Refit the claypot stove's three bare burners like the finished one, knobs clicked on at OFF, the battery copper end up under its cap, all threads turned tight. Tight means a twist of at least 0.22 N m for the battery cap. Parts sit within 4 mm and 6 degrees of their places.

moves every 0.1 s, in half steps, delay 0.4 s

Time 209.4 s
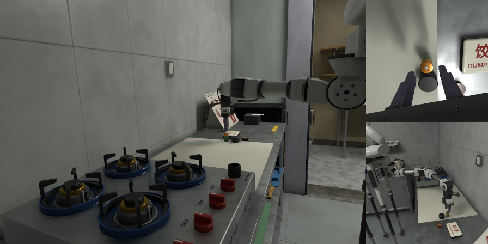C510 R563579579500600500529500596042e561514489

hold
hold
hold
hold
R499484498500500500500
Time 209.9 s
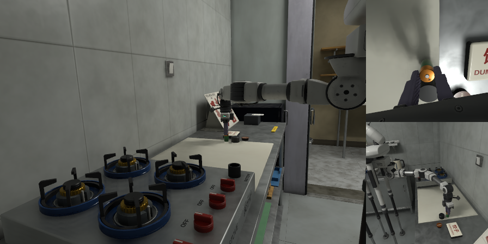C510 R563585579500600500529500596025e561517489

R499464490
R494440469500498500500
R489428443500494500500
R485436419500492500500e440470423
R483452403500492500500
R479464396499490498500
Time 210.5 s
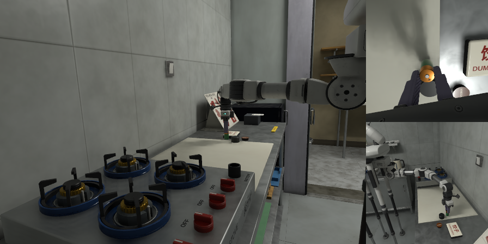C510 R563580577500600500529500596025e560515488

R480472394498490499500
R480478394498490499500
R480482392498490501500
R479486390498490501500
R479488390499490498500
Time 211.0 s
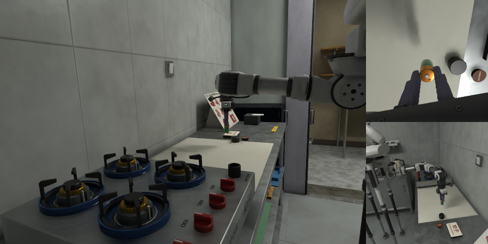C510 R558566554500600501522499598025e546507467

R480488392499490498500
R480488392498490501500
R480488392498490501500
R479490390499490498500
R479490390499490498500e514504387
